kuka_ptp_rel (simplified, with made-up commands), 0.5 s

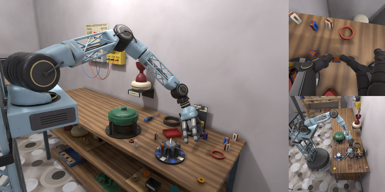R joints -25 71 -43 88 21 24 152, 839 -181 74, 16 -51 -85, -95 -32 1, 20, tips 0 -24 175, 30 114 165, 0 19 177, -30 114 165. Torso joints 633. Base. Camera 12 -741 583, 57 77 -29, 81 -59 3

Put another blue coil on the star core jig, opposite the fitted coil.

PTP_REL {A1 5.13, A2 -12.87, A3 10.00, A4 24.67, A5 -9.68, A6 -31.88, A7 -19.23}
GRIP(4.8)
SET_index({index_x 0.0, index_y -12.8, index_z 7.9})
SET_middle({middle_x 0.0, middle_y 1.9, middle_z 1.0})
SET_ring({ring_x 0.0, ring_y -12.2, ring_z 7.3})
